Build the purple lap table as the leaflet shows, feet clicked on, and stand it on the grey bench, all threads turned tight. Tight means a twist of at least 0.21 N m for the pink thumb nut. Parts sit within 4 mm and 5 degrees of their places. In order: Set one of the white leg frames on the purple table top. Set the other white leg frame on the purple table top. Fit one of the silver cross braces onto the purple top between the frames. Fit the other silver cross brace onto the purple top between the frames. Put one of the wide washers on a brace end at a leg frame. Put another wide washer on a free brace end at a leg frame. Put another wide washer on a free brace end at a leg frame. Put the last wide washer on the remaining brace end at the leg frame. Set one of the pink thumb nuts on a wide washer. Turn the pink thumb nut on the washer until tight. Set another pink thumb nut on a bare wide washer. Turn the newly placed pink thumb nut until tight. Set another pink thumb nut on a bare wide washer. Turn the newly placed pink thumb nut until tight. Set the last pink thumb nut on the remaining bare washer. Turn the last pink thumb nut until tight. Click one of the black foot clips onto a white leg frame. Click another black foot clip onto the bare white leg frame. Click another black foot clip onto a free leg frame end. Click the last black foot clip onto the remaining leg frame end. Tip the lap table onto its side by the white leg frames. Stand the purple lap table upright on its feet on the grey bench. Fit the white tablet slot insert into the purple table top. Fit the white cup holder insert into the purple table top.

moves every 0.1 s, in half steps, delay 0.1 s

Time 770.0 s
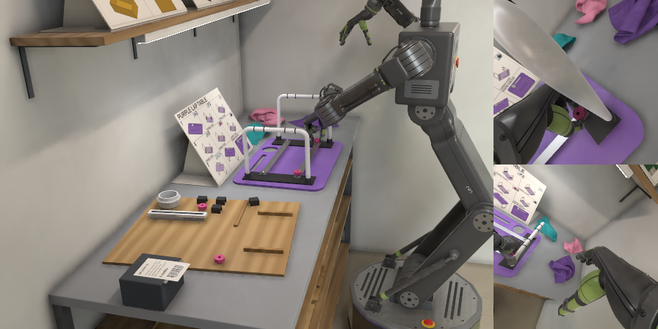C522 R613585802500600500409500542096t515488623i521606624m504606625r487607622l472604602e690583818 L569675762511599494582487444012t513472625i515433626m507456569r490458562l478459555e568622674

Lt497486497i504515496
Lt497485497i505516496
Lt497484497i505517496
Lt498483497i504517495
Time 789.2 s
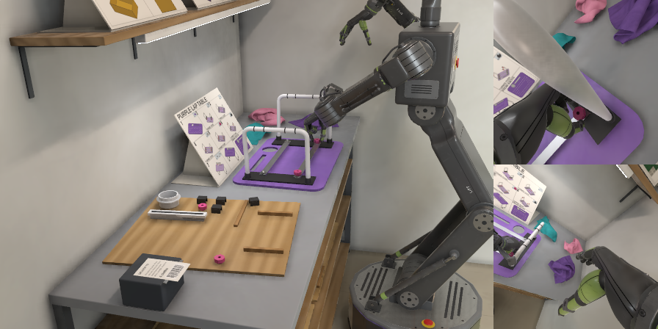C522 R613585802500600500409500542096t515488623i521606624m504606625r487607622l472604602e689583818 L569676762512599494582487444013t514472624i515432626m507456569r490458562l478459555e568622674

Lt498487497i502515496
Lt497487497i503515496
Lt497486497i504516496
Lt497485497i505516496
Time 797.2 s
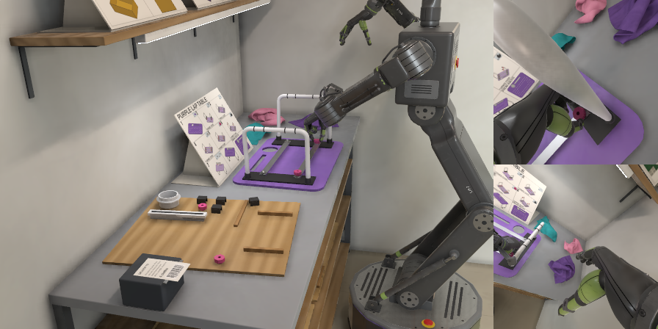C522 R613585802500600500409500542096t515488623i521606624m504606625r487607622l472604602e690583818 L569676762512599494582487444012t513471624i516433626m507456569r490458562l478459555e568622674

Lt497486497i504515496
Lt497485497i505516496
Lt498484497
Lt499484498i503517496
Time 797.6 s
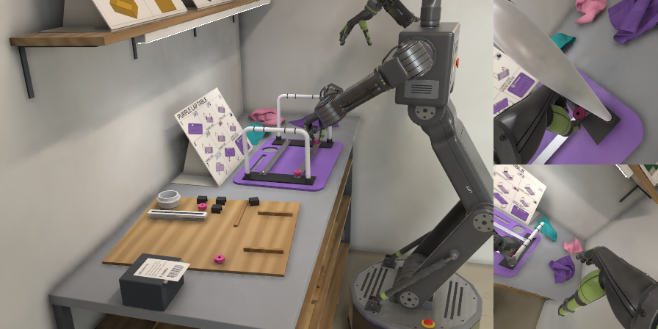C522 R613585802500600500409500542096t515488623i521606624m504606625r487607622l472604602e689583818 L569676762512599494582487444009t506469624i523435626m507456569r490458562l478459555e568622674

Lt500484498i501517495
Lt502484498i500517495
Lt496498500i503504499
Lt495502500i503501499
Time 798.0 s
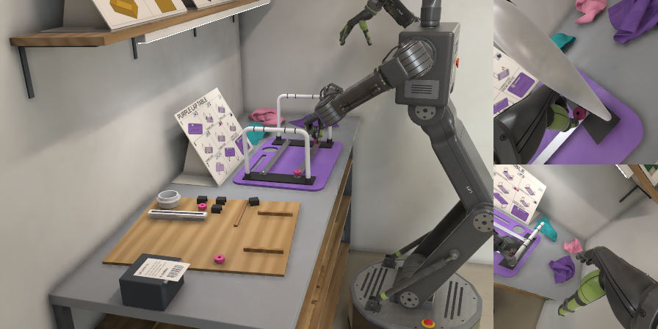C522 R613585802500600500409500542096t515488623i521606624m504606625r487607622l472604602e689583818 L569675762512599494582487444002t500464624i529439626m507456569r490458562l478459555e568622674

Lt495503500i503499500
Lt500505500i500497500
Lt507508500i494493500
Lt513509500i487492500
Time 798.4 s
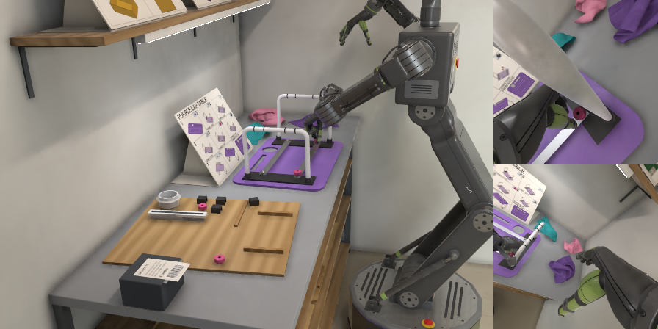C522 R613584802500600500409500542096t515488623i521606624m504606625r487607622l472604602e689583818 L569676762512599494582487444009t499469625i530435626m507456569r490458562l478459555e568622674

Lt515508500i485494500
Lt511502500i490500500
Lt506493499i496508499
Lt503486497i500514497
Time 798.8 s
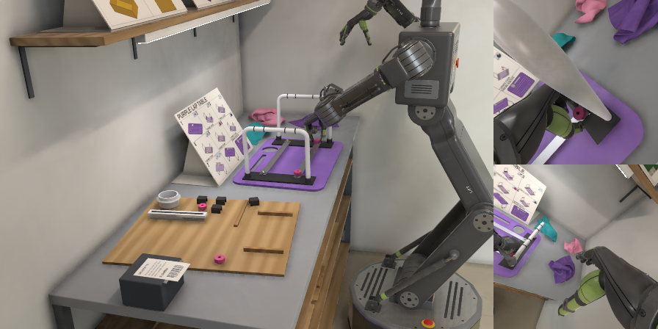C522 R613585802500600500409500542096t515488623i521606624m504606625r487607622l472604602e689583818 L569676762512599494582487444016t514474625i516431626m507456569r490458562l478459555e568622674

Lt501484497i501516497
Lt498487497i502515496
Lt497487497i503515496
Lt497486497i504516496
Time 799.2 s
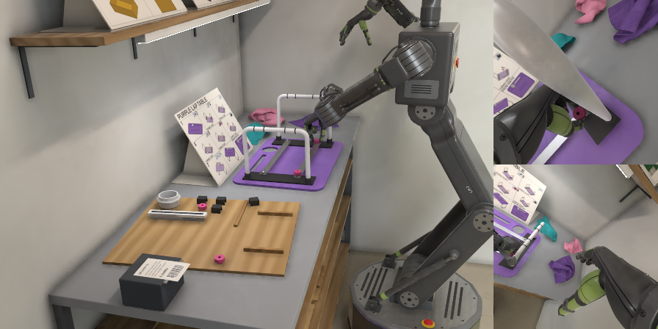C522 R613585802500600500409500542096t515488623i521606624m504606625r487607622l472604602e690583818 L569676762511599494582487444012t513471624i516433626m507456569r490458562l478459555e568622674

Lt497485497i505516496
Lt497484497i505517496
Lt498483497i504517495
Lt499483497i502518495
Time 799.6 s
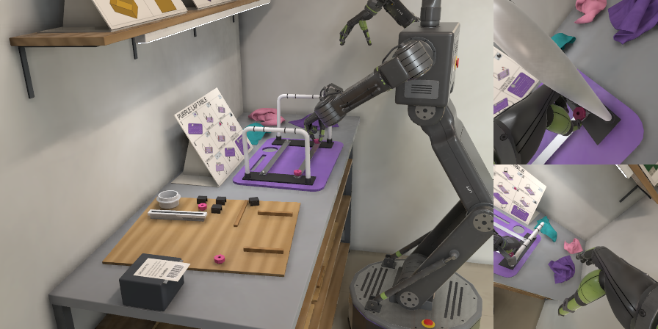C522 R613584802500600500409500542096t515488623i521606624m504606625r487607622l472604602e689583818 L569676762512599494582487444009t505469625i524435626m507456569r490458562l478459555e568622674

Lt501483498i500518495
hold
Lt496500500i502502499
Lt495503500i503500500
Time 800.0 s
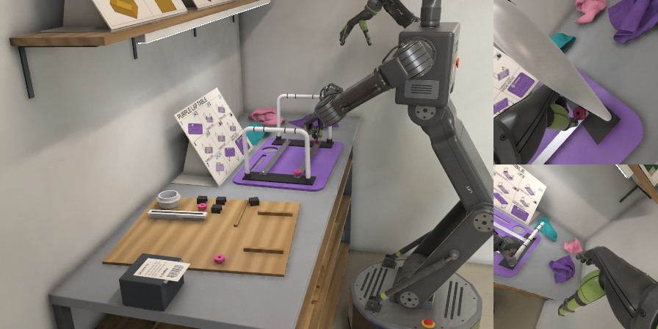C522 R613585802500600500409500542096t515488623i521606624m504606625r487607622l472604602e689583818 L569676762512599494582487444002t499464624i530439626m507456569r490458562l478459555e568622674

Lt497505500i501498499
Lt503507500i496495500
Lt511509500i490492500
Lt516508500i486493500
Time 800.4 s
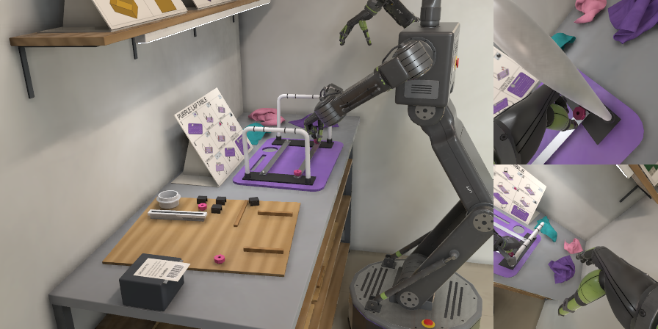C522 R613585802500600500409500542096t515488623i521606624m504606625r487607622l472604602e689583818 L569676762512599494582487444012t501471625i527433626m507456569r490458562l478459555e568622674

Lt513504500i488497500
Lt508496499i493504499
Lt503488498i498512498
Lt502485497i501516497
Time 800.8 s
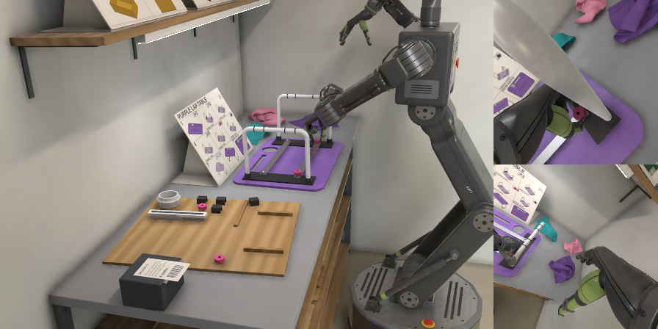C522 R613585802500600500409500542096t515488623i521606624m504606625r487607622l472604602e689583818 L569676762512599494582487444014t514472624i515431626m507456569r490458562l478459555e568622674

Lt498486497i502516496
Li503516496
Lt498486497i504516496
Lt498485497i505516496
Lt497484497i505517496
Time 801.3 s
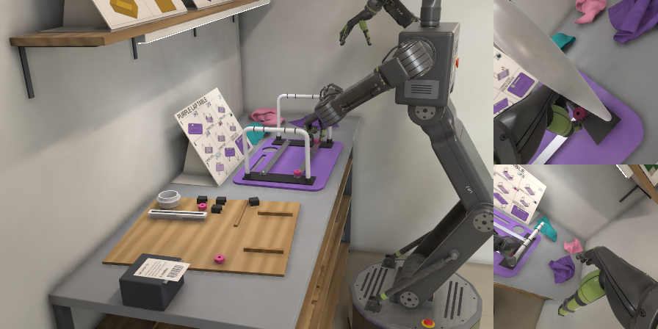C522 R613585802500600500409500542096t515488623i521606624m504606625r487607622l472604602e690583818 L569676762511599494582487444012t510471625i519433626m507456569r490458562l478459555e568622674

Lt497483497
Lt499483497i502518495
Lt501483498i500518495
L500500496t503484498i499518495
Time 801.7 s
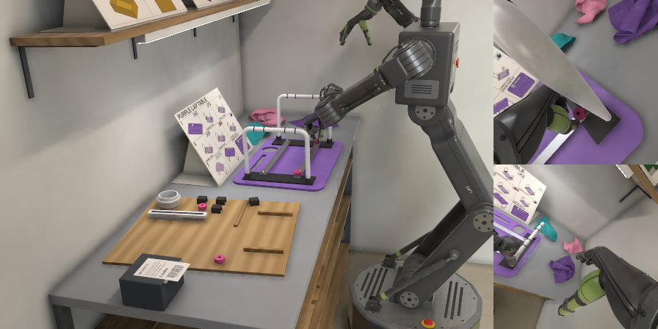C522 R613585802500600500409500542096t515488623i521606624m504606625r487607622l472604602e689583818 L569676762512599494582487444005t502466624i527437626m507456569r490458562l478459555e568622674

Lt497499500i503504499
Lt496503500i504501499
Li503499499
Lt501506500i499496499
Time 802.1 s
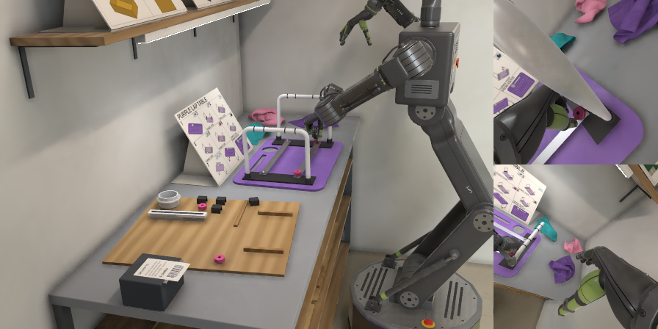C522 R613585802500600500409500542096t515488623i521606624m504606625r487607622l472604602e689583818 L569676762512599494582487444005t497467624i532438625m507456569r490458562l478459555e568622674

Lt508508500i492493500
Lt514509500i486492500
Lt514507500i485495500
Lt510500500i491501500
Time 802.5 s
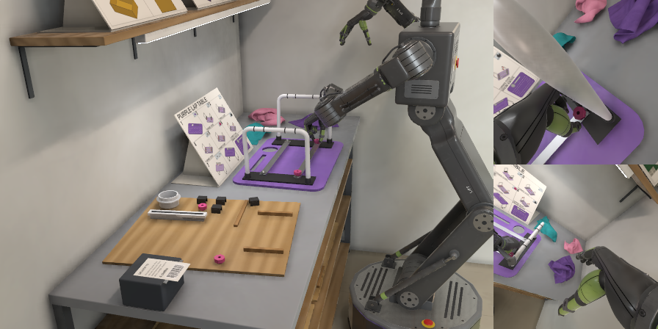C522 R613585802500600500409500542096t515488623i521606624m504606625r487607622l472604602e689583818 L569676762511599494582487444018t510475625i519430625m507456569r490458562l478459555e568622673

Lt505491499i497510499
Lt503485497i501515497
Lt499486497i502516497
Lt498487497
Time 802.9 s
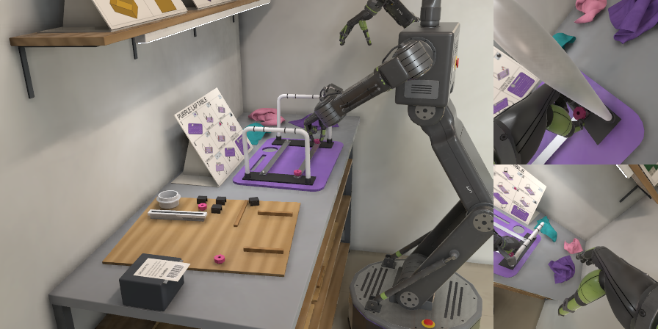C522 R613585802500600500409500542096t515488623i521606624m504606625r487607622l472604602e689583818 L569676762512599494582487444012t514472624i515433625m507456569r490458562l478459555e568622673

Lt497486497i503515496
Lt497486497i504515496
Lt497485497i504516496
Lt498484497i504516495
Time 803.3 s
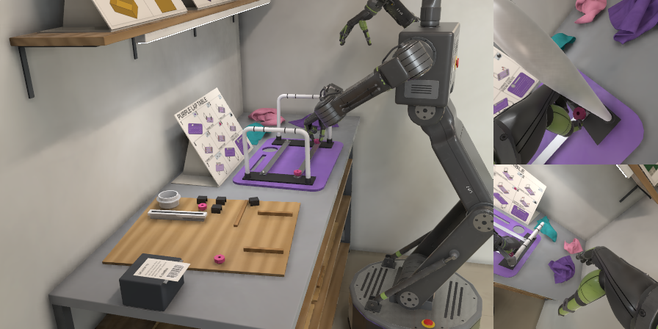C522 R613585802500600500409500542096t515488623i521606624m504606625r487607622l472604602e690583818 L569676762511599494582487444010t508470624i520434626m507456569r490458562l478459555e568622674

Lt499484497i503517495
L500500496t500484498i502517496
Lt502484498i500517495
Lt497499500i503504499
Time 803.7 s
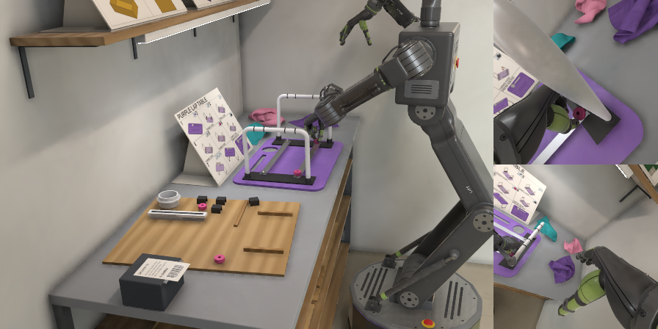C522 R613585802500600500409500542096t515488623i521606624m504606625r487607622l472604602e689583818 L569676762512599494582487444003t501465624i528438626m507456569r490458562l478459555e568622674

Lt496502500i503501499
Lt496504500i504499499
Lt498505501i501498500
Lt504507500i495494500
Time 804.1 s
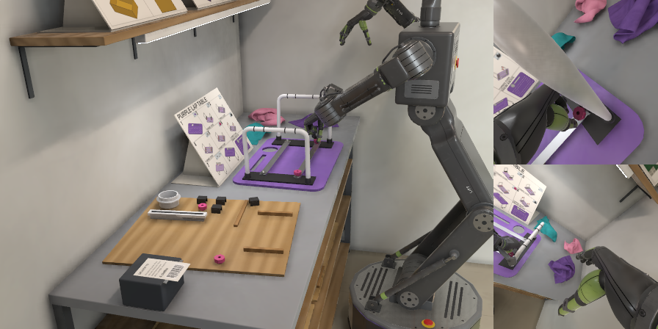C522 R613585802500600500409500542096t515488623i521606624m504606625r487607622l472604602e689583818 L569676762512599494582487444006t497468624i532438625m507456569r490458562l478459555e568622674

Lt512508500i488492500
Lt515507500i485493500
Lt512503500i489499500
Lt507495499i495506499
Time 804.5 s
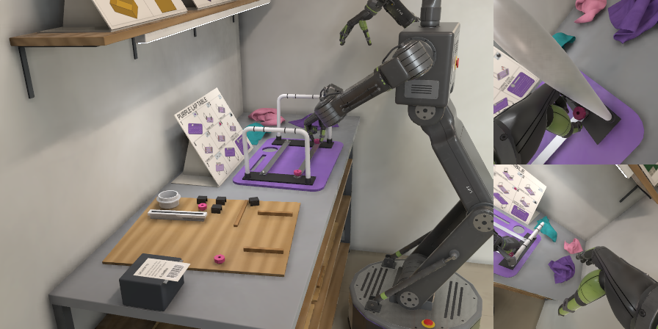C522 R613585802500600500409500542096t515488623i521606624m504606625r487607622l472604602e689583818 L569676762512599494582487444018t511475625i517430625m507456569r490458562l478459555e568622673

Lt503487498i499513498
Lt502485497i501516497
Lt498487497i502515497
Li503515496
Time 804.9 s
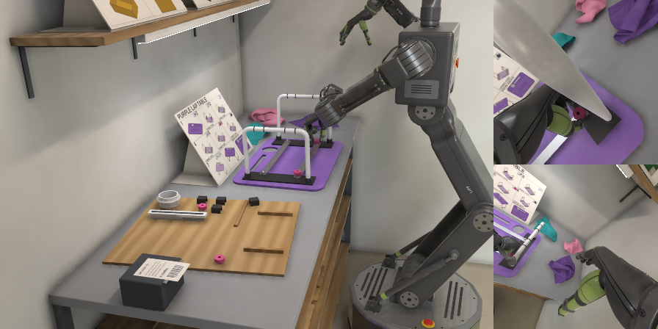C522 R613585802500600500409500542096t515488623i521606624m504606625r487607622l472604602e690583818 L569676762511599494582487444012t513471625i515433626m507456569r490458562l478459555e568622674

Lt497486497i504515496
Li504515496
Lt497484497i505516496
Lt498484497i504517495
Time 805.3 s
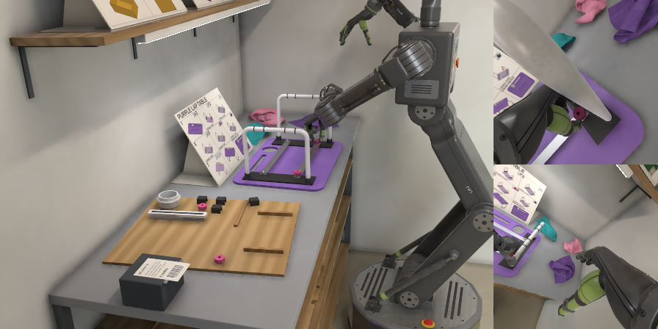C522 R613585802500600500409500542096t515488623i521606624m504606625r487607622l472604602e689583818 L569676762511599494582487444010t508470625i520434626m507456569r490458562l478459555e568622674

Lt499483497i503517495
Lt500484498i500517496
Lt502484498i498517495
Lt495499500i503503500
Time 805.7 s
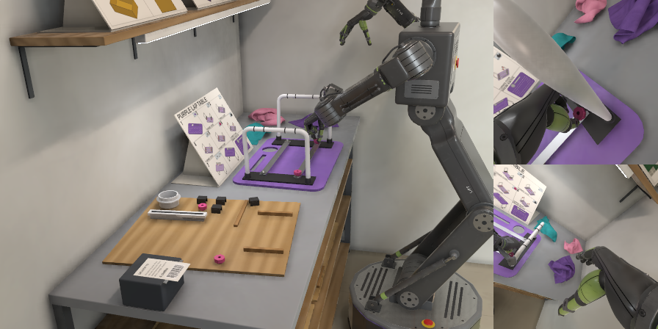C522 R613584802500600500409500542096t515488623i521606624m504606625r487607622l472604602e689583818 L569676762512599494582487444004t502465625i528438626m507456569r490458562l478459555e568622674

Lt494502499i505501499
Lt495504499i503499499
Lt501507500i498496499
Lt509509500i491492500
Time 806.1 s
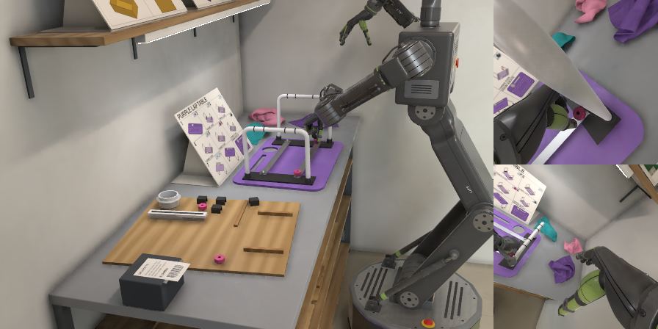C522 R613585802500600500409500542096t515488623i521606624m504606625r487607622l472604602e689583818 L569676762512599494582487444007t497468624i531437625m507456569r490458562l478459555e568622674

Lt515508500i486492500
Lt514505500i487496500
Lt509498499i492503499
Lt504490498i497511498
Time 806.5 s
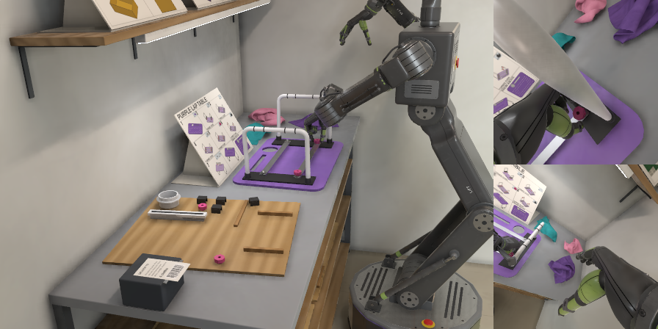C522 R613585802500600500409500542096t515488623i521606624m504606625r487607622l472604602e689583818 L569676762512599494582487444017t513475624i516430625m507456569r490458562l478459555e568622673

Lt503485497i501515497
Lt499487498i502515497
Lt498487498i503515497
Lt497487497i503515496
Lt497486497i504515496
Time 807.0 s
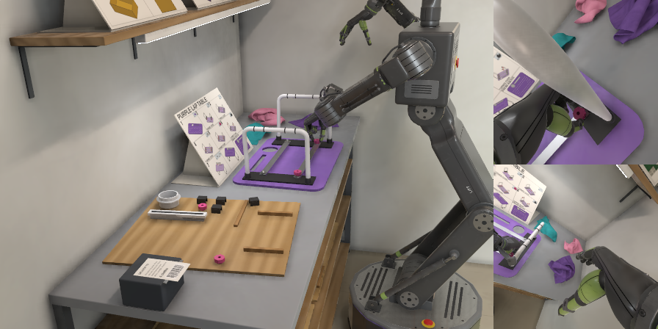C522 R613585802500600500409500542096t515488623i521606624m504606625r487607622l472604602e689583818 L569676762511599494582487444011t513471625i516433626m507456569r490458562l478459555e568622674

Lt496485497i504516496
Lt496484497i505517496
Lt497483497
Lt498483497i502518495
